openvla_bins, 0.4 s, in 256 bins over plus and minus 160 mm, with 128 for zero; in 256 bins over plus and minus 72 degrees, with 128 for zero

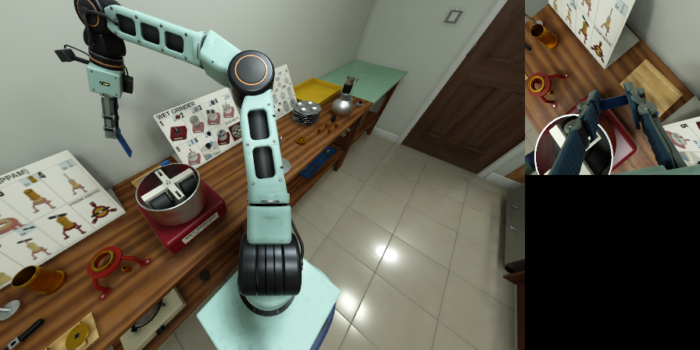R -461 -146 536, -43 70 57, -35 -71 61, 37. Base. Camera 673, 0 -66 -75

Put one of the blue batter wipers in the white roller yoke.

174 146 112 128 110 108 49 128 128 128
